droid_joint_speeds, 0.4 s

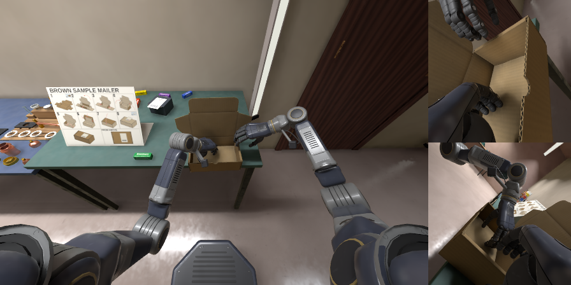R joints 40 54 -54 66 98 -86 -86, 539 -141 878, 15 35 -93, -12 94 33, 58, tips 15 10 124, 21 83 125, 4 83 125, -13 83 121, -27 86 109. L joints -9 25 -8 89 18 -77 -35, 530 32 797, 13 8 -99, -63 78 -2, 63, tips 13 -6 124, 21 -83 125, 4 -85 125, -13 -86 122, -28 -88 109. Torso joints 523. Base. Head 0 49. Camera 108 -2 1382, 66 0 -75, 0 -100 0

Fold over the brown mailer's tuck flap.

[-0.04, 0.14, 0.09, -0.32, 0.36, -0.20, 0.32, 0.40, 0.000, 0.000, 0.000, 0.000, 0.000, 0.000, 0.000, 0.000, 0.000, 0.000, 0.000, 0.000, 0.000, 0.000, 0.000, 0.00, 0.00, 0.00, 0.01, 0.00, 0.00, 0.00, 0.36, 0.000, 0.000, 0.000, 0.000, 0.000, 0.000, 0.000, 0.000, 0.000, 0.000, 0.000, 0.000, 0.000, 0.000, 0.000, -0.001, 0.000, 0.000, 0.000, 0.00, 0.00]
